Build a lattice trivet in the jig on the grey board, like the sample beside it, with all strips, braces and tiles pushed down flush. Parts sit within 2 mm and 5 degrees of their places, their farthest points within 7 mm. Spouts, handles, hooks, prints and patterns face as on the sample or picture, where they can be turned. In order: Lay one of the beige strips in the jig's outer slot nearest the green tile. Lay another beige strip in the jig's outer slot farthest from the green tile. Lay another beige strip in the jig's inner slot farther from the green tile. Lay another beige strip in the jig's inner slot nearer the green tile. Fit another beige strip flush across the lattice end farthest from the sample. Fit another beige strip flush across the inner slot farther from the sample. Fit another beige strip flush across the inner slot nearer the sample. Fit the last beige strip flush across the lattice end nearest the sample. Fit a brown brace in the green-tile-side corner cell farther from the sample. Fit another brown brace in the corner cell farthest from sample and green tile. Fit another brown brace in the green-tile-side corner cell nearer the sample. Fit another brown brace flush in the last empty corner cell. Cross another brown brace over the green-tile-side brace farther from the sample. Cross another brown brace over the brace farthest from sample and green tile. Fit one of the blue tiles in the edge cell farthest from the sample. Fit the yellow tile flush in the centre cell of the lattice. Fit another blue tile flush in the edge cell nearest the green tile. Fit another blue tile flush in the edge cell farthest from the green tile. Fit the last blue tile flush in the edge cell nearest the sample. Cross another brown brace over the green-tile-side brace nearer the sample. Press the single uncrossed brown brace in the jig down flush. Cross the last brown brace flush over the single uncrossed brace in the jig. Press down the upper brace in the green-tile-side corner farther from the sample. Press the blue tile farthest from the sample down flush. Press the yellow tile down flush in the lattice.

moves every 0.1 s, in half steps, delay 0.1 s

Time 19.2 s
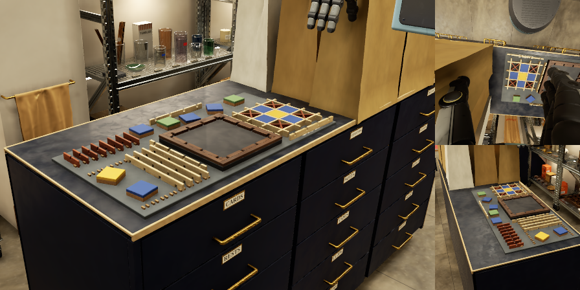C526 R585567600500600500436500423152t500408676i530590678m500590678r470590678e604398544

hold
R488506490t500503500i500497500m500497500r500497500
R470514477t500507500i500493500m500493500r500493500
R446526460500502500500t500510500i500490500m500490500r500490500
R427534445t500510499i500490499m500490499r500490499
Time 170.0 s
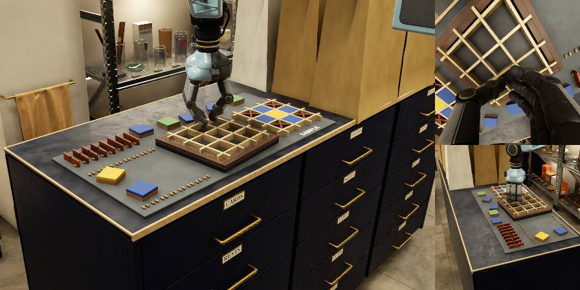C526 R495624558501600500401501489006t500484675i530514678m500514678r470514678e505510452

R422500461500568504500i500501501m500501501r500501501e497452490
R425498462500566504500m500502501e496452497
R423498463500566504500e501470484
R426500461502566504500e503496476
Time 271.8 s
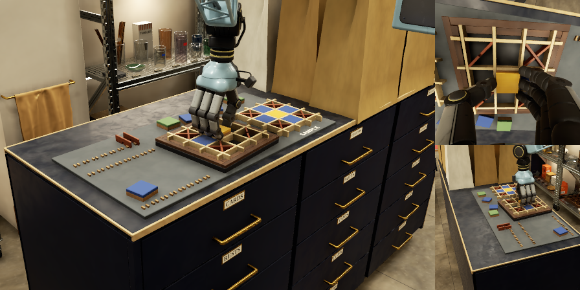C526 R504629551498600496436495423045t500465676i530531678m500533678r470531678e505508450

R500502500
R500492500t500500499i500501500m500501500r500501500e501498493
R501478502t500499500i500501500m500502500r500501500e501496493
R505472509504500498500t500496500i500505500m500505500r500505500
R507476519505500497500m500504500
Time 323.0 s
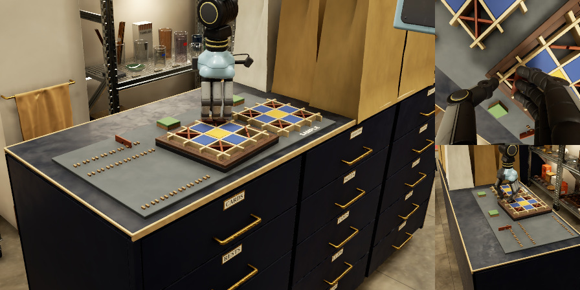C526 R501627577499600505512505401033t500470676i530526677m500526677r470526677e537452544

R502538495i500509504m500512504
R502540495m500513504r500514505
R502542495r500514504
hold
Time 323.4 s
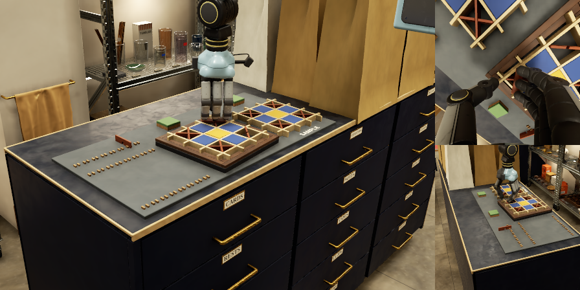C526 R501627577499600505512505401033t500470676i530527678m500526678r470526678e537452545

R501542493i500510503m500513503r500515504
Ri500510504m500514504
hold
Ri500510504r500515504
R502538490m500514504
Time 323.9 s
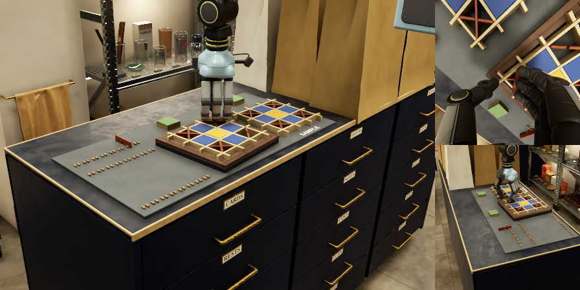C526 R501627577499600504512505401034t500470676i530527678m500527678r470527678e537452545

R502528486502502499500i500510504r500516504
R503518479499502498500
R503508476499500498500m500512502
R504492478497500499500i500502500m500502500r500502500
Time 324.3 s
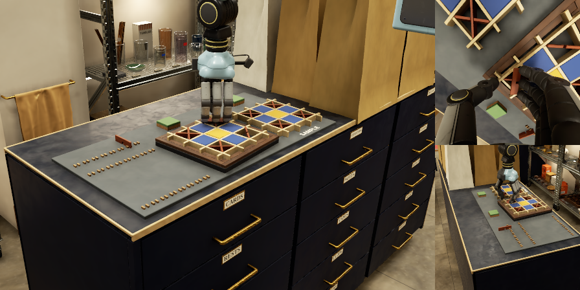C526 R501628575500600502511502401043t500470676i530533681m500536681r470536681e538452545

R503482480497500499500i500500499m500497499r500498499e500482491
R503480487497500499500i500495498m500490498r500491498e503478492
R501488493i500494498m500491498r500491498e500488496
Ri500495498r500492498e500498500
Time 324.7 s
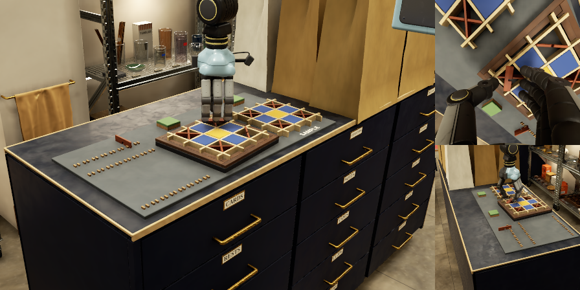C526 R502624571500600500511500401040t500470676i530532680m500533680r470534680e538449544

Rm500497499
hold
hold
R500492500500508500500
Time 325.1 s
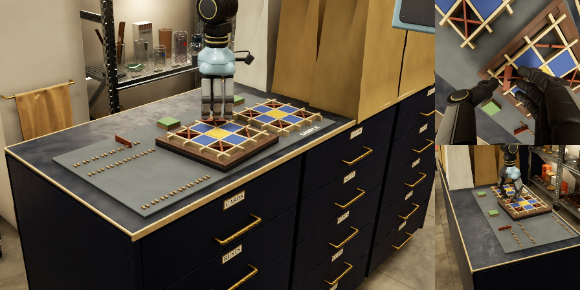C526 R502624571500600500511500401036t500470676i530528678m500529678r470528678e538449544

R500484500500518500500
R500484500498534501500
R500492500498548501500
R501498502498560501500
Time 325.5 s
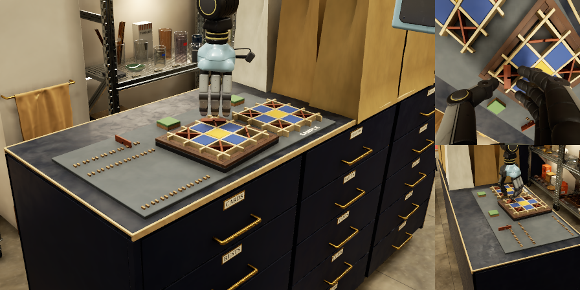C526 R502622571500600499494499400036t500470676i530528678m500529678r470528678e538447543

R500500500498564501500
R500498500498568501500e486500480
R500498500498568501500
R500498500498566501500
